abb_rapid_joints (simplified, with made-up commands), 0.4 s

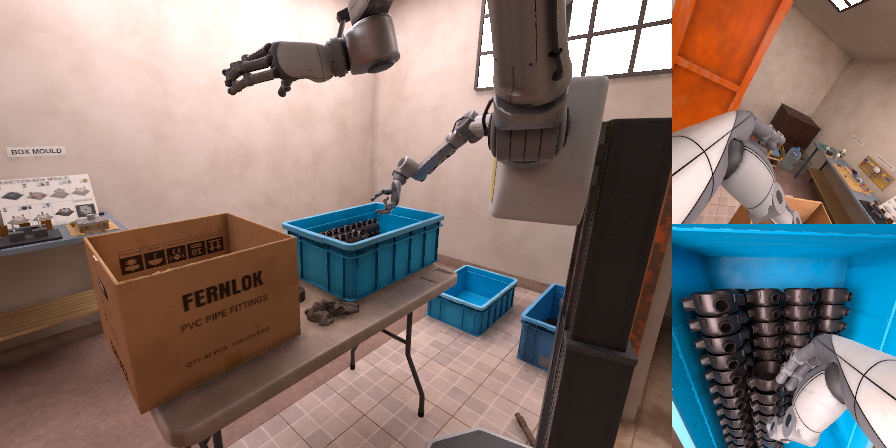R joints 66 79 -113 63 -9 47 -80, 668 -528 280, 71 61 -36, -43 -3 -90, 43, tips 14 21 134, 26 80 135, 7 80 135, -11 43 71. L joints -3 127 28 133 -125 76 -11, 537 376 706, 92 -14 -37, -19 -98 -9, 104, tips 9 10 133, 25 -112 135, 7 -113 135, -11 -113 131. Torso joints 865. Base. Camera 60 908 612, 48 -84 -26, -87 -50 -1
T_ROB_R: MoveAbsJ [65.8,78.6,-112.9,63.2,-9.0,47.4,-80.2], v10, fine, tool0;
T_ROB_R: g_MoveTo 43.0;
T_ROB_R: Set_thumb [13.7,21.0,134.2];
T_ROB_R: Set_index [25.7,80.1,135.3];
T_ROB_R: Set_middle [6.8,80.3,135.4];
T_ROB_R: Set_ring [-11.0,43.3,71.2];
T_ROB_L: MoveAbsJ [-2.6,127.0,28.1,133.0,-124.9,76.4,-11.0], v10, fine, tool0;
T_ROB_L: g_MoveTo 103.7;
T_ROB_L: Set_thumb [8.8,9.9,133.1];
T_ROB_L: Set_index [24.9,-112.5,134.8];
T_ROB_L: Set_middle [6.5,-112.5,135.3];
T_ROB_L: Set_ring [-11.3,-113.1,131.3];
Set_torso [865.4];
Set_base [0.0,0.0,0.0];

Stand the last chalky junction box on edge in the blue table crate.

T_ROB_R: MoveAbsJ [67.2,82.0,-112.8,65.3,-10.9,49.2,-79.5], v80, fine, tool0;
T_ROB_R: g_MoveTo 43.3;
T_ROB_R: Set_thumb [13.5,20.5,134.2];
T_ROB_R: Set_index [25.6,79.5,135.3];
T_ROB_R: Set_middle [6.8,80.5,135.4];
T_ROB_R: Set_ring [-11.1,43.3,71.2];
T_ROB_L: MoveAbsJ [-2.8,127.2,28.1,132.8,-124.9,76.3,-10.9], v10, fine, tool0;
Set_base [0.1,-0.1,0.0];
